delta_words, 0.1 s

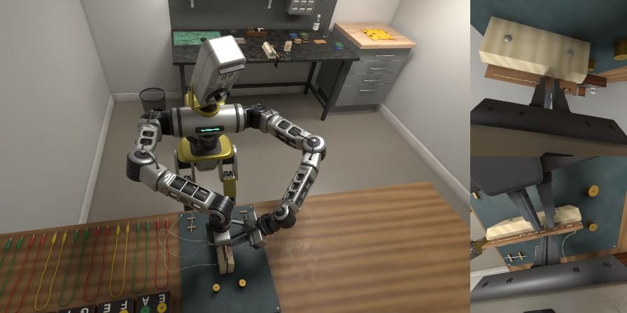R 3 847 402, 1 100 0, 19 0 -98, 1. L 43 852 410, -81 57 -15, 18 0 -98, 14. Base. Camera 1808, 5 72 69, 100 -7 0

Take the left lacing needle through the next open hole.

R right 2 tipaway 0 close 1 L right 0 B500500500
